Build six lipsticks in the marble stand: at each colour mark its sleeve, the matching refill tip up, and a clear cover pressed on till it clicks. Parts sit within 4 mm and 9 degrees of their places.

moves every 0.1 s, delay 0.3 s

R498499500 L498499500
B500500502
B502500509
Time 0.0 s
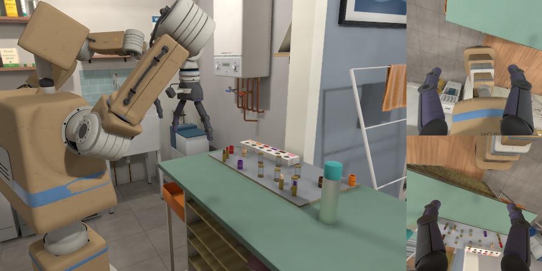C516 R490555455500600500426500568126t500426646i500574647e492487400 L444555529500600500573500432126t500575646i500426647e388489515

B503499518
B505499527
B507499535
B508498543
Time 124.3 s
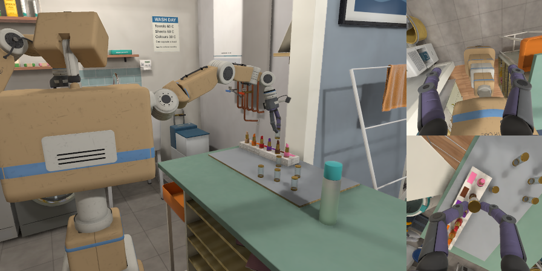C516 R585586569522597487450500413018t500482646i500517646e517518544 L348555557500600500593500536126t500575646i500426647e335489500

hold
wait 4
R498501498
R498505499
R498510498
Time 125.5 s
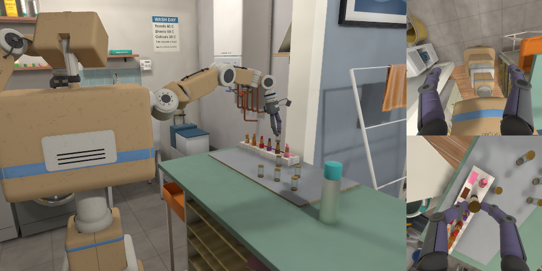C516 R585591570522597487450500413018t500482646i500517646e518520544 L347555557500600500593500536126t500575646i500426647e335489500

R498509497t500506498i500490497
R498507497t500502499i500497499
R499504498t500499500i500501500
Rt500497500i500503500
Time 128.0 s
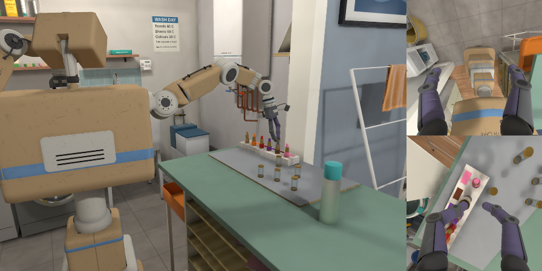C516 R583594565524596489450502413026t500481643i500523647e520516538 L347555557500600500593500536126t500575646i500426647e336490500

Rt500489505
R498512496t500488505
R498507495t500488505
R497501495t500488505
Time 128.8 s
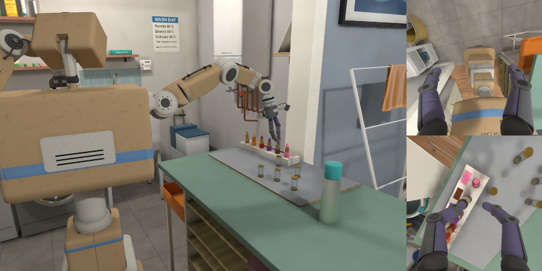C516 R582593564523597489450502413033t500473648i500523647e520515537 L347555557500600500593500536126t500575646i500426647e336490500

R504496473t500507497
R508497463t500507498
R511498456t500505499
R512499452
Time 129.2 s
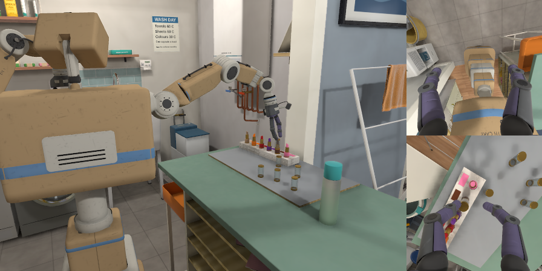C516 R583591560522597488450500413040t500468648i500525647e521512532 L348555557500600500593500536126t500575646i500426647e335489500

R512502451
R511506452
R511517454
R510526459
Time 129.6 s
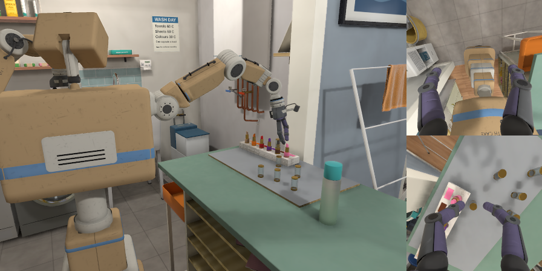C516 R588591541522597488450501413034t500474646i500525647e526508517 L348555557500600500593500536126t500575646i500426647e335490500

R508525471
R504518481
R501508491
hold
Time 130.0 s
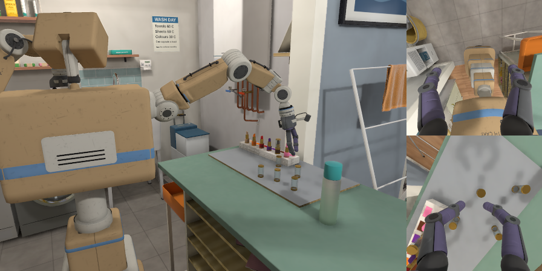C516 R592600523522597488450500413034t500474646i500525647e529512507 L347555557500600500593500536126t500575646i500426647e335490500

hold
R499498498
R499500498
R500507498
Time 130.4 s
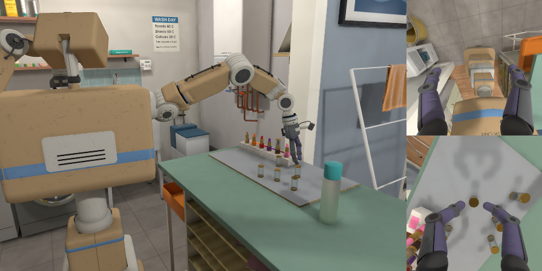C516 R593604520522597487450500413034t500474646i500525647e530513506 L347555557500600500593500536126t500575646i500426647e335490500

R500514499
R500516499
R499513499t500506500i500495500
R498508499
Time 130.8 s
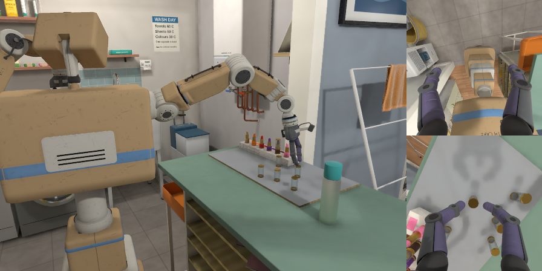C516 R593607520522597487450500413034t500474646i500525647e531515506 L347555557500600500593500536126t500575646i500426647e335490500

R499505498t500506500i500495500
Rt500506500i500495500
Rt500506500i500495500
Rt500502499i500499499
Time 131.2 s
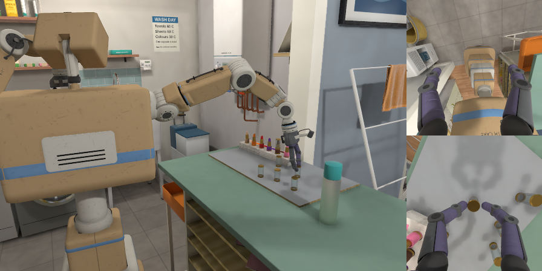C516 R593612520522597487450500413024t500480646i500521647e532518506 L347555557500600500593500536126t500575646i500426647e335490500

Rt500504498i500493498
Rt500507497i500488496
Rt500509497i500486495
hold
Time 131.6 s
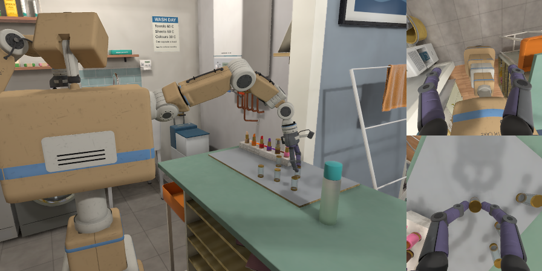C516 R593612520522597487450500413020t500483646i500520647e532518506 L347555557500600500593500536126t500575646i500426647e335490500

Rt500509496i500486495
hold
hold
hold
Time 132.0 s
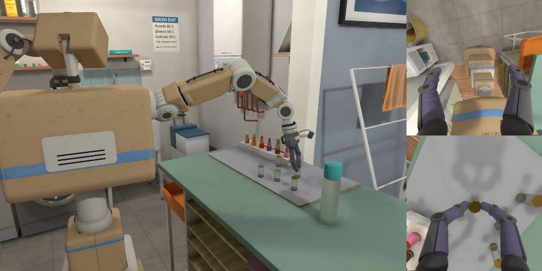C516 R593612520522597487450500413018t500483646i500518646e532518506 L347555557500600500593500536126t500575646i500426647e335490500

R500498500
hold
R499499499
hold
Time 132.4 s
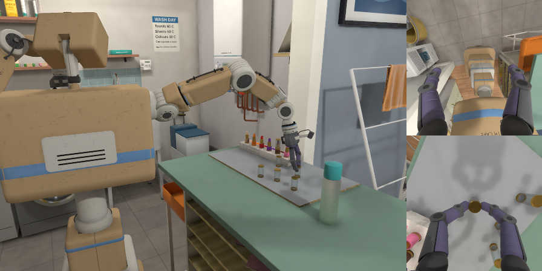C516 R593612520522597487450500413018t500483646i500518646e532518506 L347555557500600500593500536126t500575646i500426647e335490500

hold
R498493503
R496487509
R494478517
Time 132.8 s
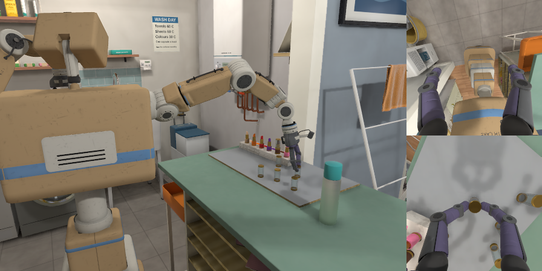C516 R593612520522597487450500413018t500483646i500518646e532518506 L347555557500600500593500536126t500575646i500426647e335490500

R492470525
R489467531
R488466536
R488467538
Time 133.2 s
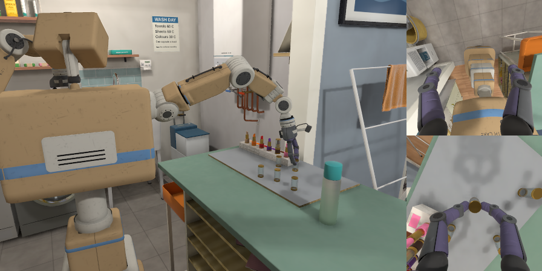C516 R592604528523597487450500413018t500483646i500518646e530514510 L347555557500600500593500536126t500575646i500426647e335490500

R488467539
R488470538
R488475537
R488484537
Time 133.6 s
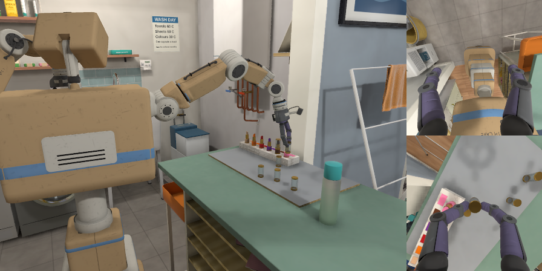C516 R587589545523597487450500413018t500483646i500518646e524509523 L348555557500600500593500536126t500575646i500426647e335490500

R488492538
R488497537
R488499537
R489502533
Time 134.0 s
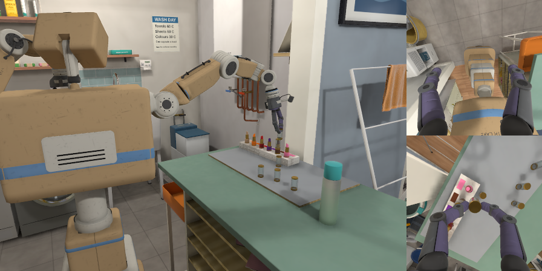C516 R582582562522597487450500413018t500483646i500518646e518511538 L347555557500600500593500536126t500575646i500426647e335490500

R490505528
R494507518
R496507510
R497504503
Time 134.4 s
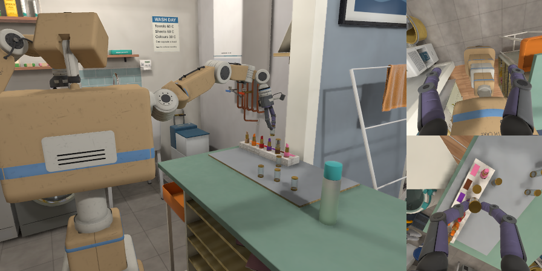C516 R578584578522597486450499413018t500483646i500518646e512519549 L347555557500600500593500536126t500575646i500426647e335489500

R498500499
hold
R499498498
hold
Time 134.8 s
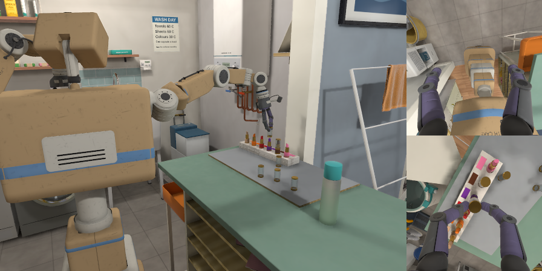C516 R577586581522597487450500413018t500483646i500518646e512521551 L347555557500600500593500536126t500575646i500426647e335489500

hold
R499501497
R499505497
R499510498
R498513497
R498513497
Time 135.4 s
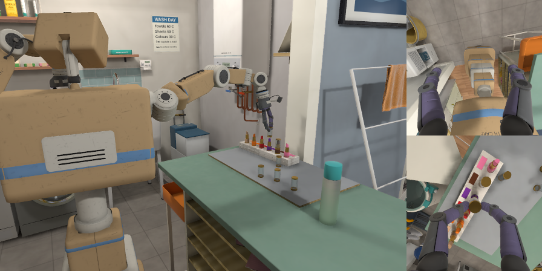C516 R578587581522597487450500413018t500483646i500518646e512522551 L347555557500600500593500536126t500575646i500426647e335489500

R499510498
R499510498
R498509497t500506498i500489496
R498506497t500502500i500496499
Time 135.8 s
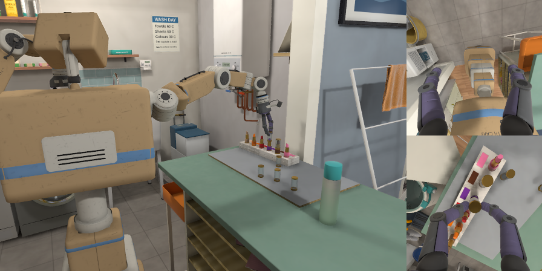C516 R578593581522597487450500413018t500483646i500518646e513524550 L348555557500600500593500536126t500575646i500426647e335489500

R499503498t500499500i500501500
R499501498t500497500i500503500
Rt500496499i500505500
hold
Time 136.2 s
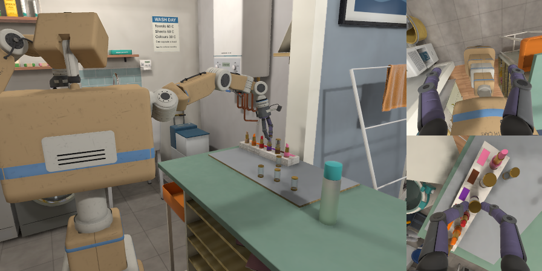C516 R577597581522597487450500413020t500482646i500519647e514525550 L348555557500600500593500536126t500575646i500426647e335489500

Rt500497500i500502500
hold
hold
R498497497t500499500
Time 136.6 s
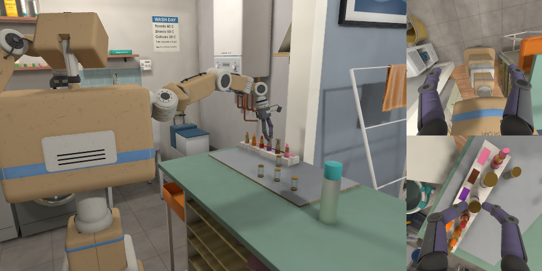C516 R578598581522597487450500413029t500477646i500523647e514525550 L347555557500600500593500536126t500575646i500426647e335489500

hold
hold
hold
R498492497
R498485497
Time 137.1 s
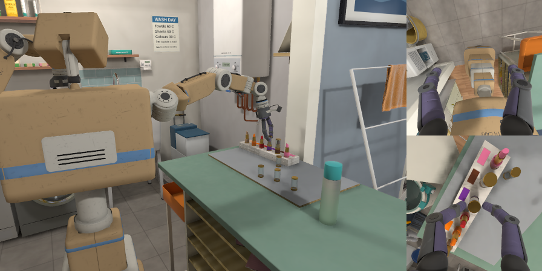C516 R577598581522597487450500413030t500477646i500523647e514525550 L347555557500600500593500536126t500575646i500426647e335489500

R498483497
R497486495
R495491490e500494498
R493496486
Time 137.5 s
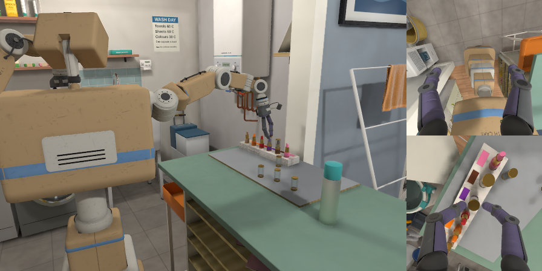C516 R577593581522597487450500413030t500477646i500523647e513522550 L347555557500600500593500536126t500575646i500426647e335489500

R493499486
R494500488
R496504492
R498507496
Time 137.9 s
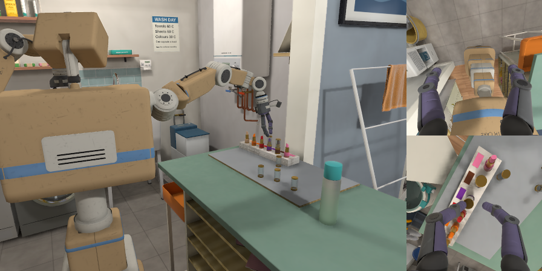C516 R575592577522597488450500413030t500477646i500523647e514517546 L348555557500600500593500536126t500575646i500426647e335489500

R499508498
R500511498t500498501
R500513498t500497502
R500514497t500495503
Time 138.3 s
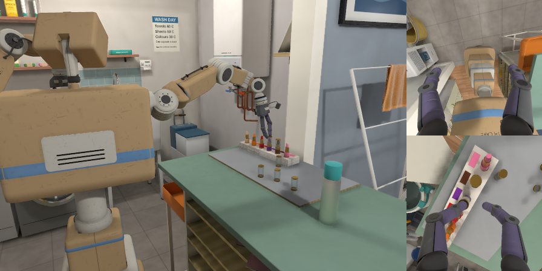C516 R575593576523597488450501413028t500479645i500523647e515517545 L347555557500600500593500536126t500575646i500426647e335489500

R500514496t500493504
R499514496t500492505
Rt500490505
Rt500489505
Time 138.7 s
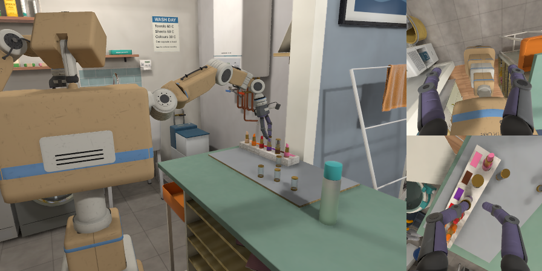C516 R575594576524596489450503413025t500481643i500523647e516518545 L347555556500600500593500536126t500575646i500426647e336490500

R499513495t500488505
R498508494t500487505
R498501494
R498495495t500489504
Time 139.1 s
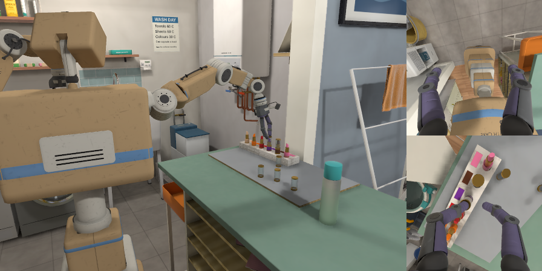C516 R575594576525596490450503413027t500480644i500523647e516517545 L347555556500600500593500536126t500575646i500426647e336490500

R498491495t500490503i500502500
R499492493498498501500t500495501
R499493490499495500500t500502499
R501496485500490500500t500507497
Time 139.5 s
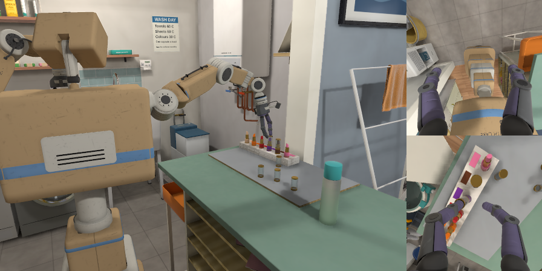C516 R575592575523597488450501413040t500467649i500524647e515516545 L348555557500600500593500536126t500575646i500426647e336490500

R503497480500487500500t500507497
R504498477500484500500t500505498
R505498476500483500500
R505499476500483500500
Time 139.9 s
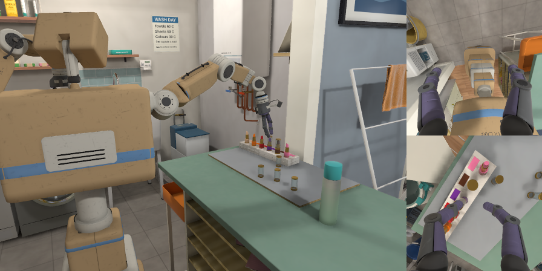C516 R576591570524597490462500407037t500472647i500525647e518511537 L347555557500600500593500536126t500575646i500426647e335489500

R505499476500483500500
R505501476500482500500
R505505476500483500500
R505517476500484500500
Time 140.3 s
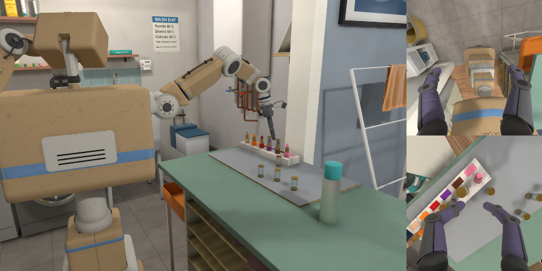C516 R578591561525597497487500401035t500474646i500525647e522505523 L347555557500600500593500536126t500575646i500426647e335489500

R505526479500486500500
R503526485500489500500
R501518490500493499500
R500509494
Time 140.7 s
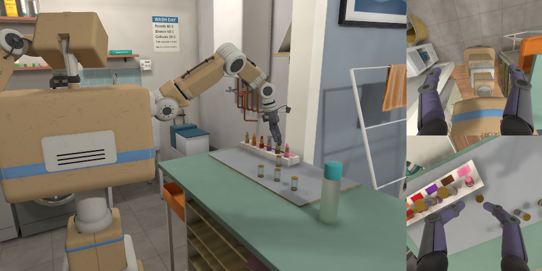C516 R581598551525597503511500401035t500474646i500525647e525505513 L347555557500600500593500536126t500575646i500426647e335490500

hold
R499498499500500500500
hold
R499500499
